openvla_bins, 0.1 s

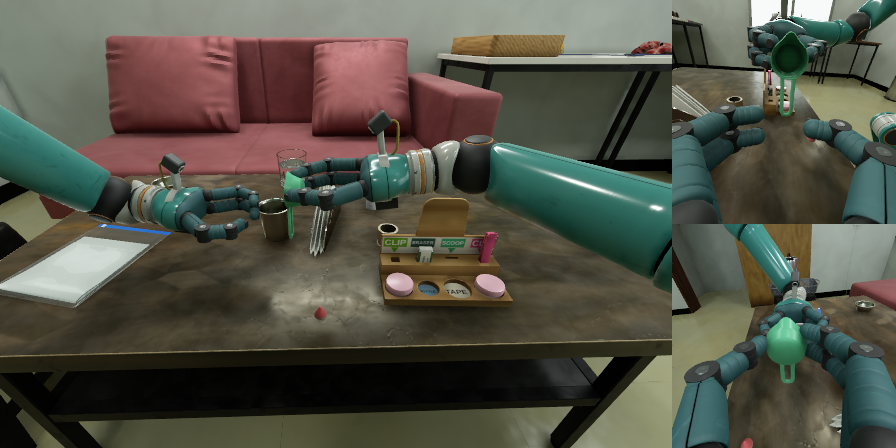R -50 -50 402, -99 11 11, 4 -50 86, 32, tips 0 -24 145, 12 23 146, -12 28 147. L -125 -11 441, 99 12 -8, -13 48 -87, 34, tips 0 26 130, 12 -25 131, -12 -25 130. Base. Head 14 32. Camera 340, 0 -85 -52

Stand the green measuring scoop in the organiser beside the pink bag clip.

128 128 128 128 128 128 36 128 128 128 128 128 128 128 128 128 128 128 128 128 128 128 70 128 128 128 128 128 128 128 128 128 128 128 128 128 128
